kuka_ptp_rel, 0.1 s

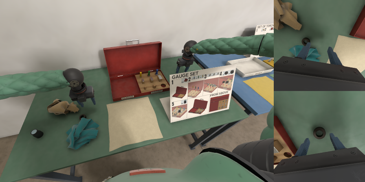R joints 99 66 -122 94 -88 66 -154, 755 -554 66, 0 0 -100, 0 -100 0, 69. L joints 85 51 -102 128 76 -79 79, 583 162 104, 1 -1 -100, 0 -100 1, 59. Torso joints 758. Base. Head -14 49. Camera 139 -22 664, 63 -16 -76, -25 -97 0

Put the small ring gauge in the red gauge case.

R: PTP_REL {A1 -0.03, A2 -0.02, A3 0.00, A4 -0.05, A5 0.03, A6 -0.02, A7 -0.04}
L: PTP_REL {A1 -0.59, A2 1.70, A3 -0.33, A4 0.58, A5 -0.86, A6 0.41, A7 -0.95}
